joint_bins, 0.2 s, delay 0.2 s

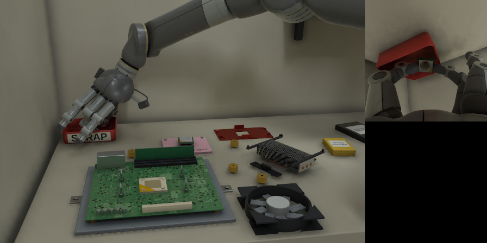R joints 12 76 18 39 -2 52 -136, 931 18 34, 42 36 -83, -30 92 25, 32, tips 0 -29 158, 30 101 173, 0 26 160, -30 100 173. Torso joints 763. Base. Camera 202 707 398, 50 -80 -34, -85 -53 0

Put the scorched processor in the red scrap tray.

128 128 128 128 128 128 128 63 128 127 128 128 130 127 128 130 128 128 130 127 128 128 128 128
